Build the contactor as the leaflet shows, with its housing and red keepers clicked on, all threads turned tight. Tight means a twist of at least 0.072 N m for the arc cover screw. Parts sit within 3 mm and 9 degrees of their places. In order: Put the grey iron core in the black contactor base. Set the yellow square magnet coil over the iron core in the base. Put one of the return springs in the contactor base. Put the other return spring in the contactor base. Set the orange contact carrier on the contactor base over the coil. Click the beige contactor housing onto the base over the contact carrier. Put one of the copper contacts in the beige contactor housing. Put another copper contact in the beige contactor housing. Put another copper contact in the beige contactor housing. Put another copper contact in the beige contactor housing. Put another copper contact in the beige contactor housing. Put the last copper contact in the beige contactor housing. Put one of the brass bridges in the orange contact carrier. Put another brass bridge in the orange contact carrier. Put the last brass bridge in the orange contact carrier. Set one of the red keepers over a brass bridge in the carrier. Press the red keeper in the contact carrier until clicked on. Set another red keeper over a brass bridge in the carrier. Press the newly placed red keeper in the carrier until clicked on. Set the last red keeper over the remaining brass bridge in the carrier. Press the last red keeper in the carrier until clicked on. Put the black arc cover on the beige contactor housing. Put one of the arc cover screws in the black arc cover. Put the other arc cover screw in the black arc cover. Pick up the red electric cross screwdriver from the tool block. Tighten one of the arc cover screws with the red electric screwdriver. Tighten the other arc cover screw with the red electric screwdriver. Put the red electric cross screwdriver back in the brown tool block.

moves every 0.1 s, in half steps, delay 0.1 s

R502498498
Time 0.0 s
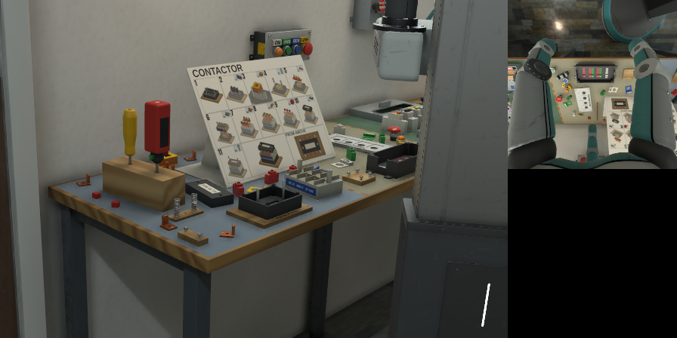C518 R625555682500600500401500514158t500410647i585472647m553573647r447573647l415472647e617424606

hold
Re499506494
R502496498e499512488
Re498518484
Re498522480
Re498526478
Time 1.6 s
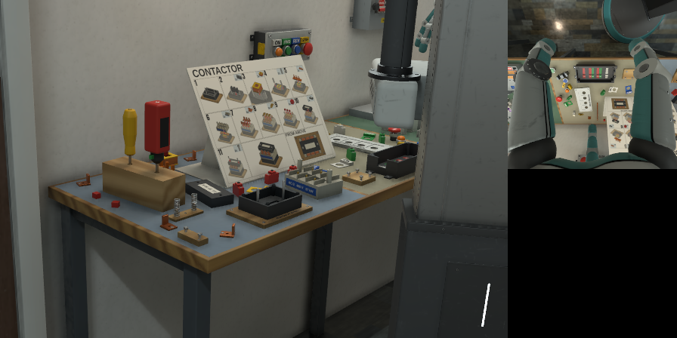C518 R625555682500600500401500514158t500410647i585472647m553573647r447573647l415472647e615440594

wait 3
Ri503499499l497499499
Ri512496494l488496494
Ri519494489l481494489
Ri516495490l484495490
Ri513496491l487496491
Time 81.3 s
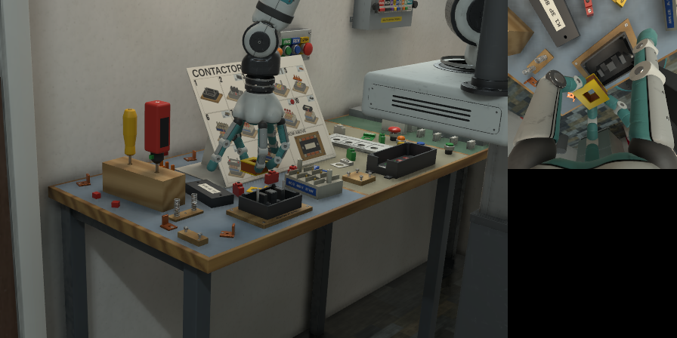C518 R507607591500600501573501431042t500471646i596468642m516523646r483523646l404469642e554454586

B470519501
B478514501
B487508500
hold
hold
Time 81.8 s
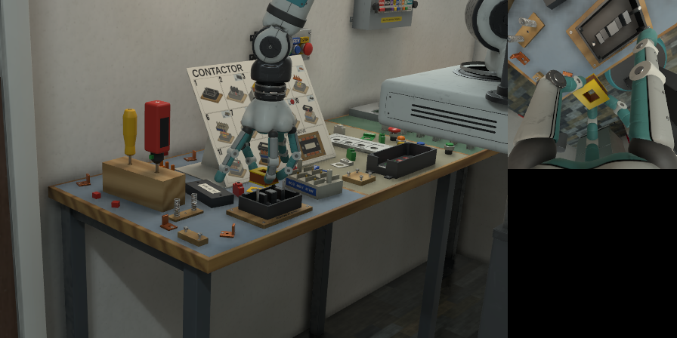C518 R510607576499600501573501431042t500471646i596468642m516523646r483523646l404469642e558454569

hold
hold
hold
Rm498488495r502487495
hold
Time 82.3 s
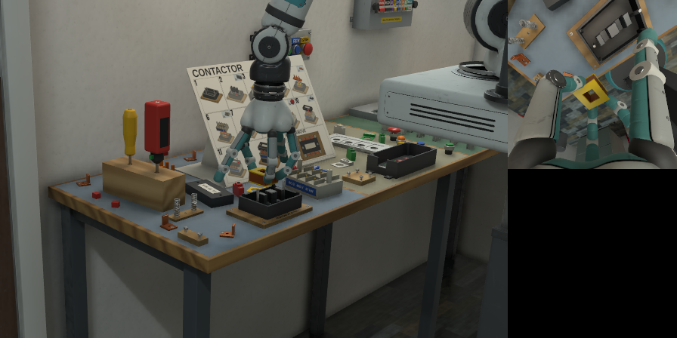C518 R510607577500600501573501431042t500471646i597468642m516523646r483523646l404469642e558454570

hold
R509502527
R515506555
R522510580
R523514592
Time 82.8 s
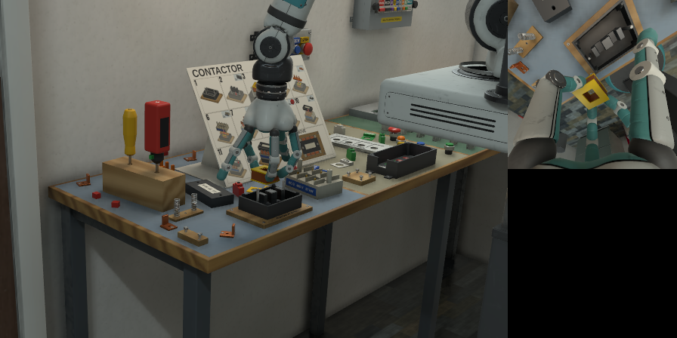C518 R512608585499600501573501431042t500470646i597468642m516523645r483523646l404469642e558455573

R522524584
R518534565
R509538533
R503534510
R502520500
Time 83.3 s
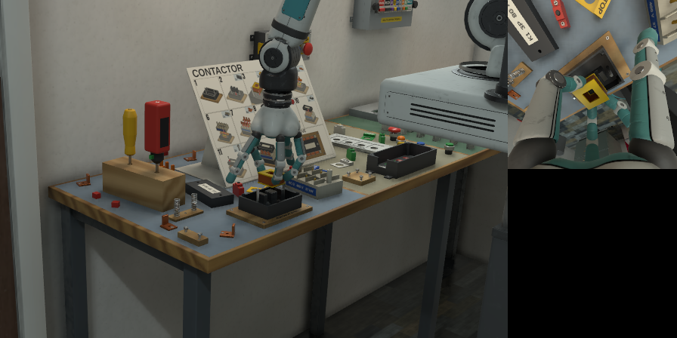C518 R515617602500600500573500431042t500470646i597468642m516523645r483523646l404469642e555460585

R504504500500500500500
hold
hold
R502498500t500517492m499488496
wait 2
R502498500
R502500498502498502500
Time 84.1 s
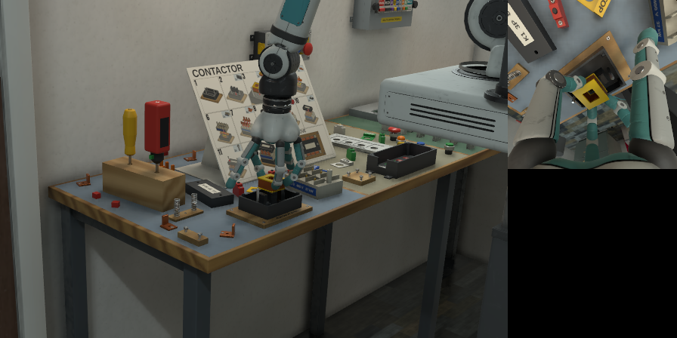C518 R515619601500600500573500431042t500471646i597468642m517523645r483523646l404469642e553462586

R502504498
R502508500
R502514500
R502520500
R502524500
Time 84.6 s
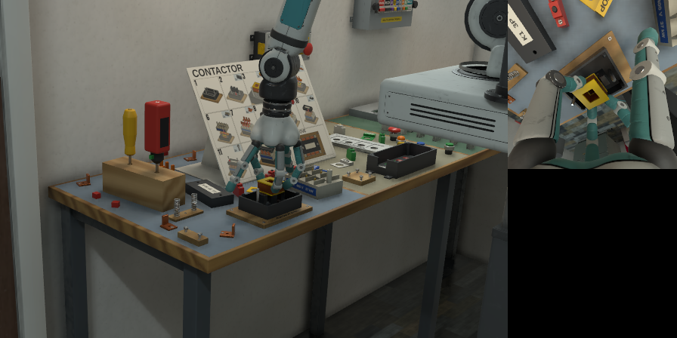C518 R515621601499600501573501432042t500471646i597468642m517523645r483523646l404469642e552464586

R504524500
R504514500500500502500
hold
hold
R502498500t500513494i502500499m498492497r502491497
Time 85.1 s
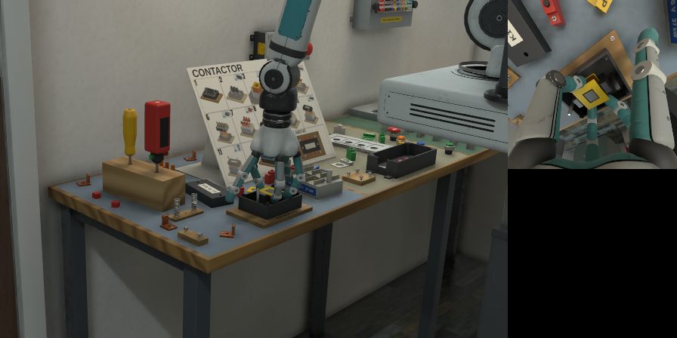C518 R515626601499600501573502432042t500471646i597468642m517523645r483523646l404469642e549467587

Rt500505498i501500500m500497499r500497499
Rt500499500m501500500r499500500
Rm501500500r499500500
Ri499500500m501500500r499500500
Rt500500499i499500501m501501500r499501500
Rt500498500i499500501m502502500r498502500l499500499
Rt500498500
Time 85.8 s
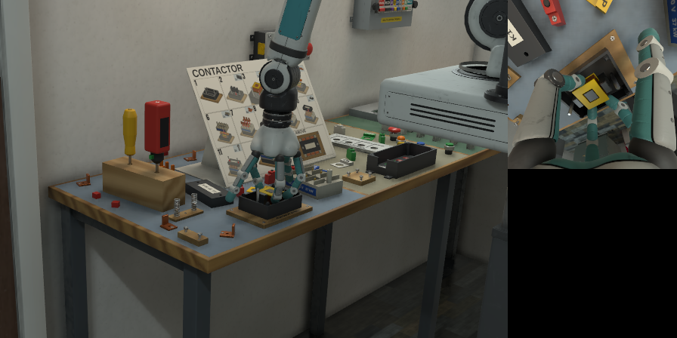C518 R515626601499600501573502432046t500468646i597468642m518525646r482525646l404469642e549467587

R502494502i501500499r499501500
R502478502i507498495l493498495
R502460500i506498496r500501500l489496492
R504456500
R502462500i509497493l492497494
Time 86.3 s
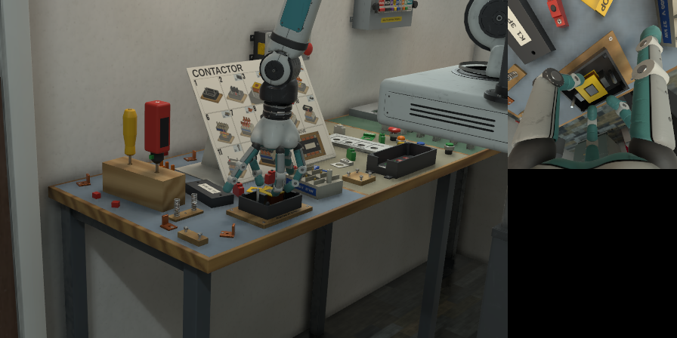C518 R515620601498600501573502432050t500466647i600467640m519527646r481526646l396466636e551464586

R502476500i506498495m501501501l494498495
Rl496499496
Ri505498495
Ri506498494l497499498
R502494500t500502500i506498495m499498500r500500501
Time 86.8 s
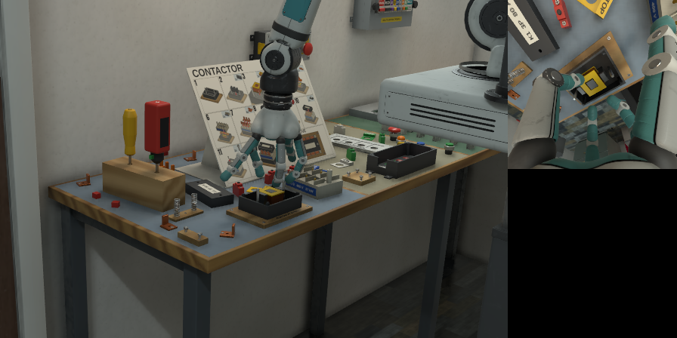C518 R515617601499600501573502432051t500466647i608465633m520528647r481527646l391465633e555461585

R496472498500504500500t500505500m497495500r502497501l497499497
R482452496500512500500t500508500m495493500r505494500
R449456489498528500500t500510500m494491500r506492500
R418472480498544500500t500505500m497495500r503495500
R399482478498554500500t500505500m496495500r503495500
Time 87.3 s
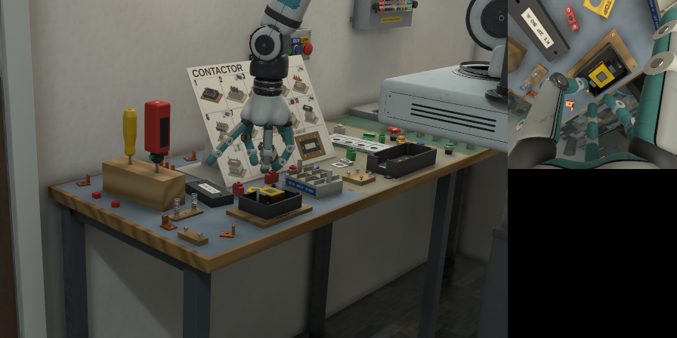C518 R507609599499600501562501422034t500476647i613463629m515520647r485521647l387463629e557458582

R397486478498556500500t500504498m497497498r502497498
R399488478498556500500t500515492i497501503m491488493r509489493l504501503
R399488476500556500500t500501500i499500500m499499500r502498500l499500500
R399490476500556500500t500506497i499501501m496495497r504495497l501501501
R403496477498554500500t500512493i497501503m493490493r507490493l504501504
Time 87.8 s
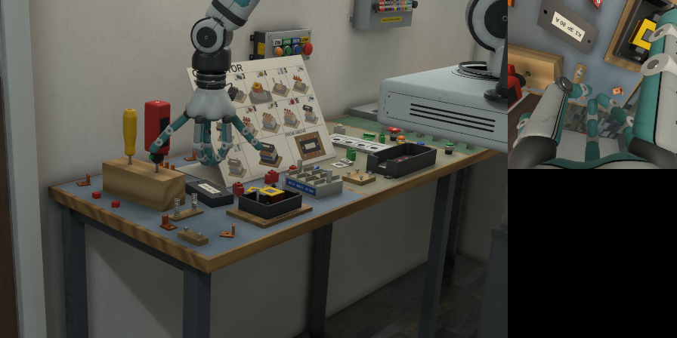C518 R479606593500600501515501401016t500485644i611464631m509513644r490514644l389464630e547466577

R426526483498542500500t500497502i503499497m501501501r499502501l499499499
R455558490500526502500t500500501i501499499m499499500r501499500l502500501
R482566496500512502500t500488506i504499496m505509505r495508505l497499497
R496554498t500493504r496505504
R502528500l494498494
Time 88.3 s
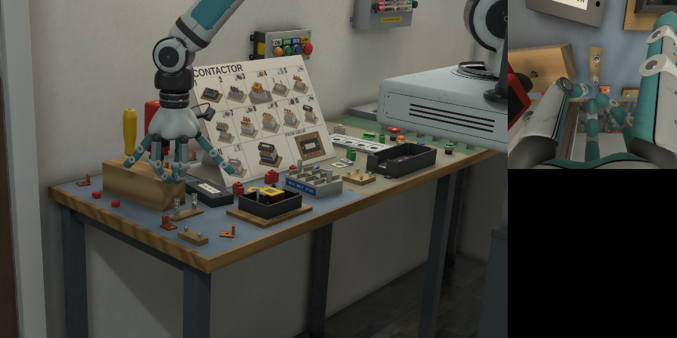C518 R464617590501600500487500401016t500484644i610464632m509512644r490513644l391464633e536481576

R504508500i504499496l496499496
Ri504499496
hold
hold
R508514495
R513532493
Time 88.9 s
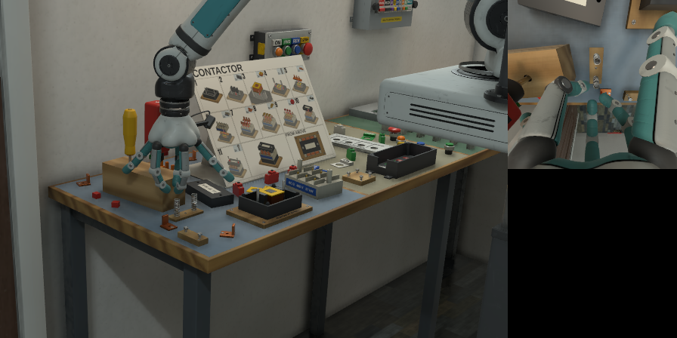C518 R464619590500600500487500401023t500480647i610465632m511516646r488516647l389464631e534483576

R511536493500502500500
R508528497
R504516500
hold
hold
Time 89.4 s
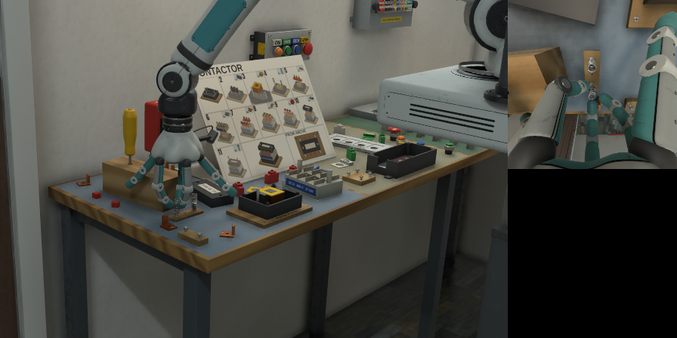C518 R466627588500600500487500401023t500480647i610465632m511516646r488516647l389464631e532487576

hold
Rt500504500i503499497m499498501r502497500l498499498
Rt500506500m498497501r503496500
Rm497496500r504496500
Rt500506500m496495500r504496500
Rt500506500m496495500r503495500
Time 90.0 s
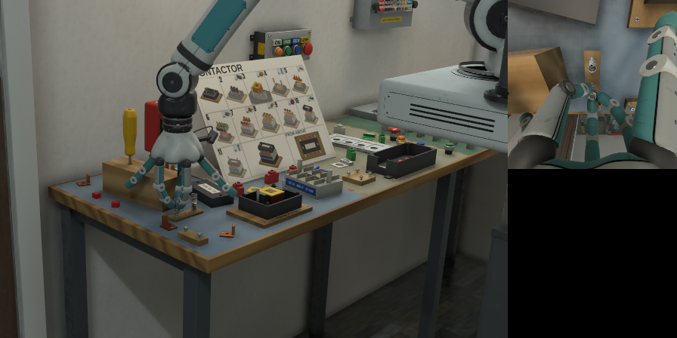C518 R466627588500600500487500401013t500487647i611464631m509512647r492512647l389464631e532487576

Rt500506500m496495500r503495500
Rt500502499i502499498m498498499r501498499
Rt500506496i501499499m496495496r504495496l499500499
Rt500510493i498500502m494492494r506492494l502501502
Rt500512492i494502505m494491493r507491493l505502505
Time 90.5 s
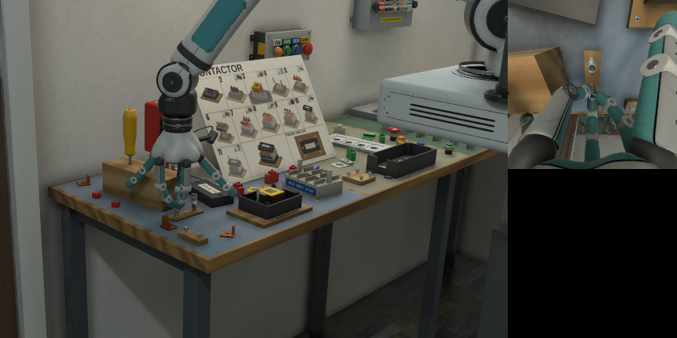C518 R466627588500600500487500401008t500489647i611464631m507510647r493510647l390464631e532487576

Ri493503506l507502506
Ri494502505l507502505
Rt500511494i494502505m493492494r506492494l505502504
Rl504502503
Rl505502503
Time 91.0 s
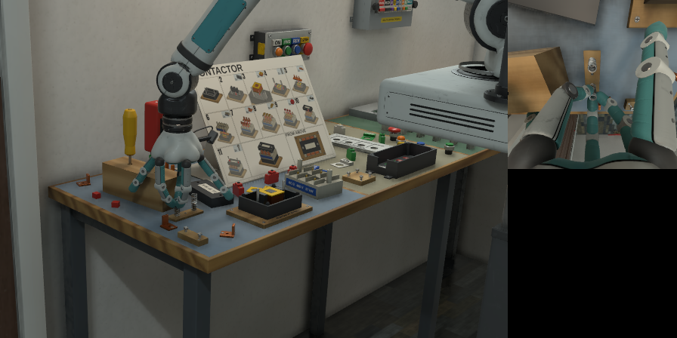C518 R466627588500600500487500401007t500489646i602467639m508510647r493509647l398467638e532487576

R502494500l503501502
R502490500l503501502
R504480500l504501502
R504470500l503501501
R512456501500494500500
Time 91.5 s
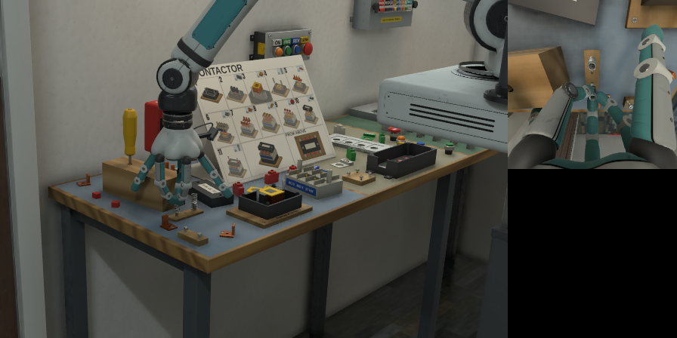C518 R466625588500600500487500401007t500489647i600468640m508510647r493509646l405469642e533486576

R526444503500486500500l503501502
R553444509500474500500r507493495l505502502
R586460512500458500500
R606472514500448500500
R610476515500446500500
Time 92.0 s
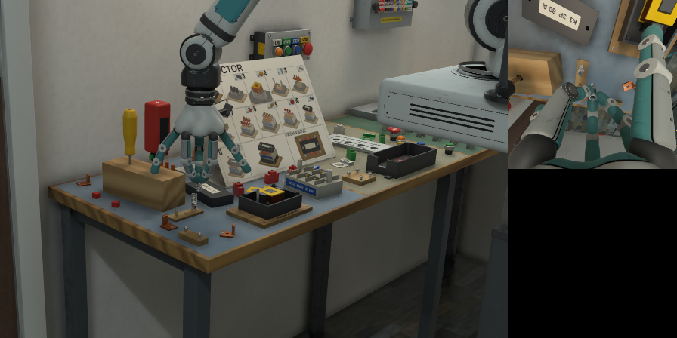C518 R480613590500600500512500401007t500490646i600468640m508510647r493510647l410471645e541472576

R608478516500446498500
R608478516500446498500
R590488511500456498500
R557506507500472500500m492493494r506492494
R526516503500486500500
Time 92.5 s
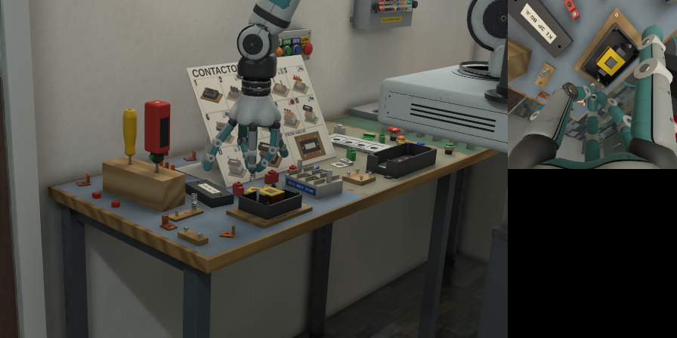C518 R506609594500600500554500416007t500490646i600468640m508510647r493510647l411471645e555459579

hold
hold
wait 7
R504498500
R504500500
R504504500
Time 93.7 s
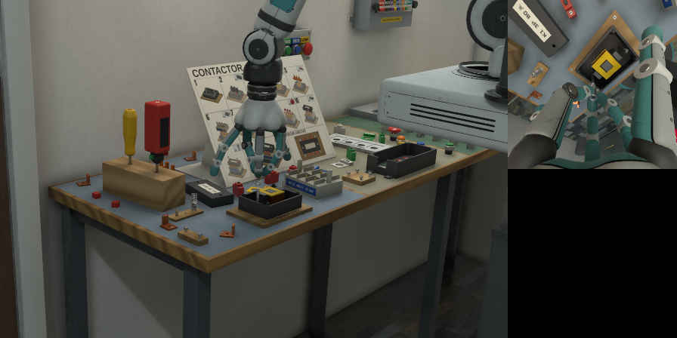C518 R507611594500600500557500418007t500490646i600468640m507510647r493510647l411471645e555459579

R504510500
R502520500
R502526500
R502530500
R502530502
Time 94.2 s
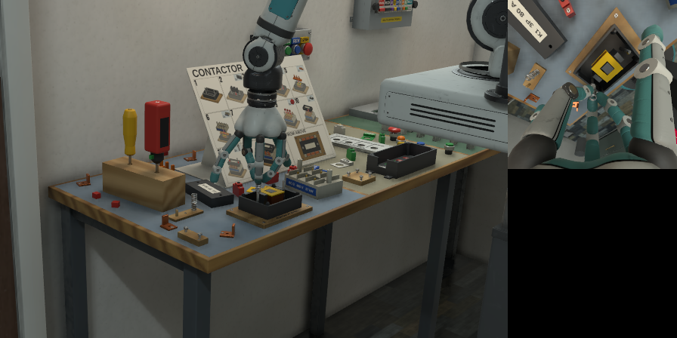C518 R508615594500600500557500418007t500490646i600468640m507510647r493510647l411471645e552462580

R502532502
R502528500
R504516500
R504504500
Rr508492495
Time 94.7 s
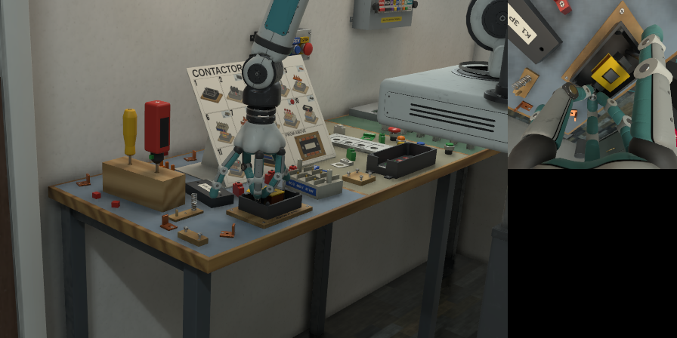C518 R507623594500600500557500418007t500490646i600468640m507510647r493510647l411471645e547467582

hold
R502498500t500508496m494494496r506494496
Rt500503499m498498499r502498499
Rt500499500m500501500r500500499
Rr499500499
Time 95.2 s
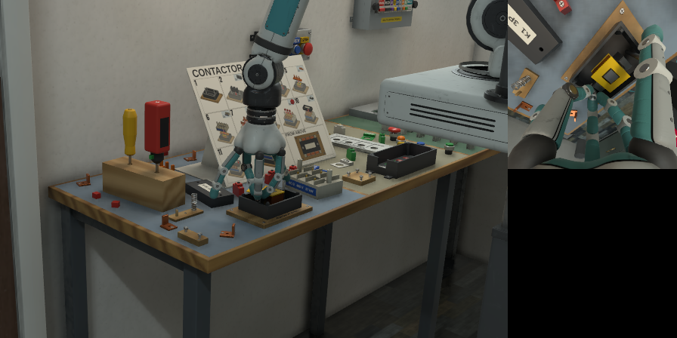C518 R508623594500600500557500418008t500489647i600468640m508511647r493510647l411471645e547467582

Rt500499499m500501499r499501499
Rm500501499
Rt500497500i501500499m502502500r498503500l498499499
Rt500493500i505498496m504505500r497505500l491497496
Ri508497494l488496493
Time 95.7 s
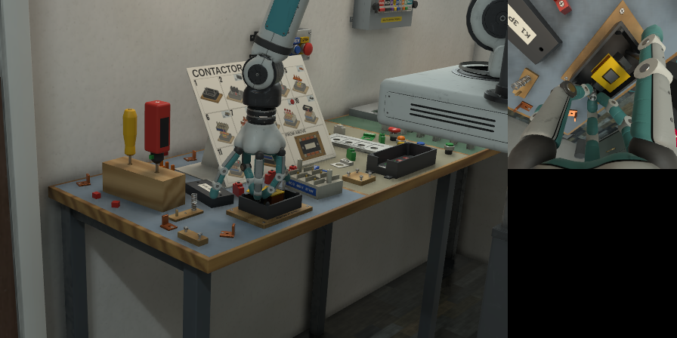C518 R508623594500600500557500418013t500487646i600468640m509512646r491512647l410471644e547467582

Ri509497493m502502500l487496492
Rt500498500i507498494l488496491
Ri505498495l490497493
R502494500i503499497l492497494
R502468500i504499496
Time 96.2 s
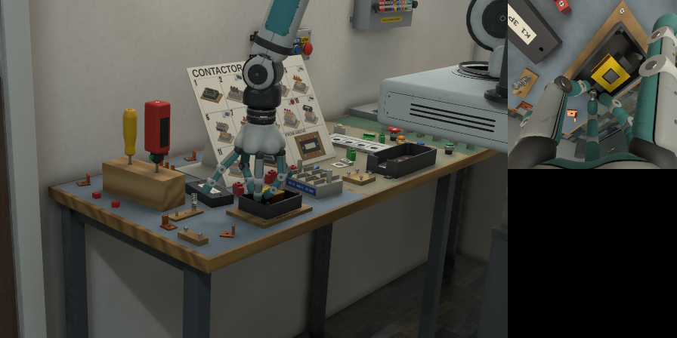C518 R508623594500600500557500418024t500480646i609465632m512516647r489516647l392465633e547467582

R498444504500506500500i504499496
R482446518500528500500i503499497l498499498
R463462532500552500500
R452476539500566500500
R449486537500570500500l500500499
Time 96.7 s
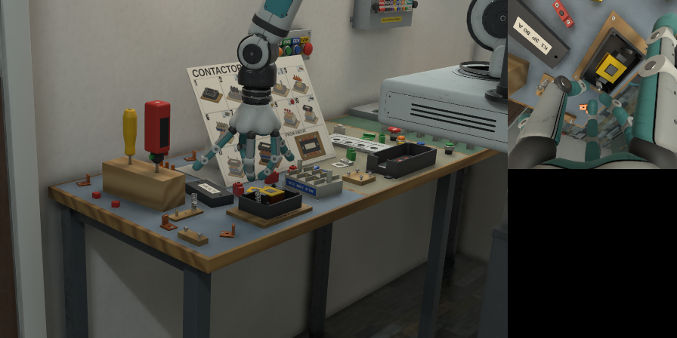C518 R503613598500600500539500408024t500480647i610465632m512516647r489516647l388463630e552462581

R449494529500570500500
R447502517500570500500
R446510503500570500500
R443518493500570502500l500500501
R442524484500568502500
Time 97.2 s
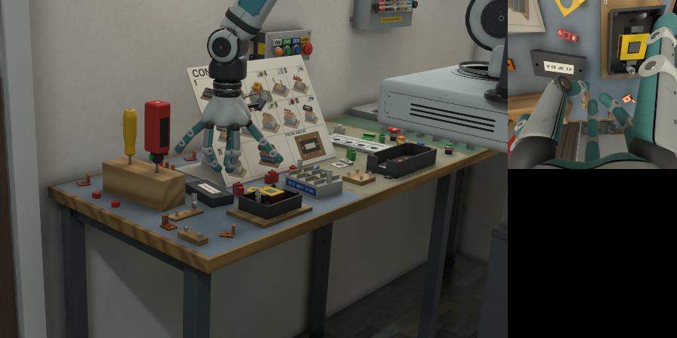C518 R488612604501600500474500403024t500480647i610465632m512516647r489516647l388463629e547468584

R446526477500566500500l500500501
R454522480500554500500
R468516485500540502500
R485508491500522502500l499500499
R498502498
